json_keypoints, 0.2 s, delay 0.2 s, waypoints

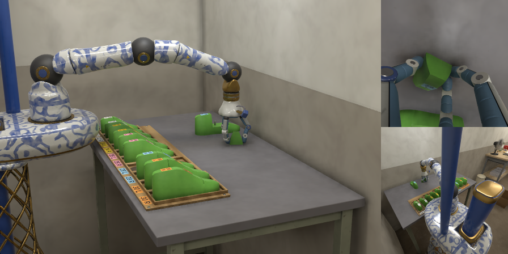R 685 -154 869, -1 -1 -100, -93 37 0, 35, tips 0 -47 148, 11 10 147, -9 11 147. Base. Camera -110 -1886 1456, 33 90 -27, 94 -35 -2
{"arm": {"points": [685.4, -153.2, 988.6, 710.0, -164.0, 868.4, 659.3, -143.7, 868.7], "thumb": [0.0, -46.6, 147.9], "index": [11.0, 10.3, 147.0], "middle": [-9.1, 10.9, 147.1]}, "base": [0.0, 0.0, 0.000]}

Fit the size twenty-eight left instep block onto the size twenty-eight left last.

{"arm": {"points": [688.8, -96.3, 1064.7, 701.5, -110.1, 944.5, 672.7, -82.8, 944.9], "thumb": [0.0, -29.4, 144.6], "index": [7.0, -2.2, 142.8], "middle": [-5.5, -1.6, 143.1]}, "base": [0.0, -0.1, 0.000]}
